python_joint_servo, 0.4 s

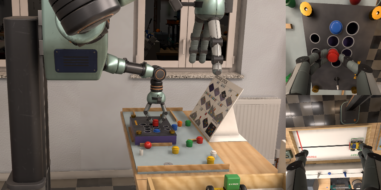R joints 28 98 125 -67 109 127, 330 -399 534, 0 0 -100, 0 100 0, 126, tips 0 -75 146, 12 74 147, -12 74 147. L joints -1 53 71 55 -78 -16, 386 599 95, 0 0 -100, -100 0 0, 26, tips 0 22 145, 12 -21 147, -12 -21 146. Torso joints 906. Base. Camera 101 -1175 649, 12 97 -23, 99 -12 2
right.servo_j([0.495, 1.702, 2.188, -1.171, 1.898, 2.221])
right.gripper.move(0.126)
right.move_thumb(0.000, -0.075, 0.146)
right.move_index(0.012, 0.074, 0.147)
right.move_middle(-0.012, 0.074, 0.147)
left.servo_j([-0.013, 0.926, 1.237, 0.957, -1.359, -0.275])
left.gripper.move(0.026)
left.move_thumb(0.000, 0.022, 0.145)
left.move_index(0.012, -0.021, 0.147)
left.move_middle(-0.012, -0.021, 0.146)
torso.move(0.906)
base.move(0.000, 0.000, 0.000)

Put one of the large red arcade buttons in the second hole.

left.servo_j([0.003, 0.910, 1.209, 0.941, -1.354, -0.294])
left.gripper.move(0.011)
left.move_thumb(0.000, 0.013, 0.142)
left.move_index(0.012, -0.012, 0.144)
left.move_middle(-0.012, -0.014, 0.144)
